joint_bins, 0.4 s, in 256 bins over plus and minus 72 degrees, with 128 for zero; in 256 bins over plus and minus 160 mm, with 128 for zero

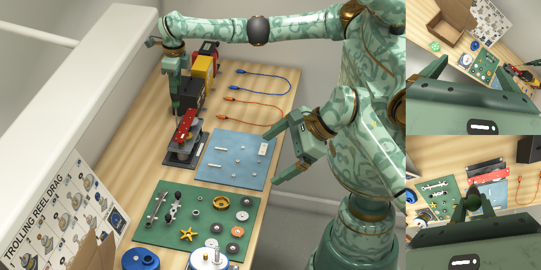R joints 69 29 -44 64 109 -139 -84, 571 -296 309, 0 1 -100, -37 -93 -1, 32. L joints 64 79 -26 137 118 -104 -90, 392 307 517, 66 -17 -73, -2 -98 21, 110. Torso joints 473. Base. Camera 636 1298 1396, -7 -77 -63, -99 10 -1

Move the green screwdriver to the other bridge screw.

127 127 129 126 126 130 125 54 127 128 128 128 128 129 127 255 128 128 128 128
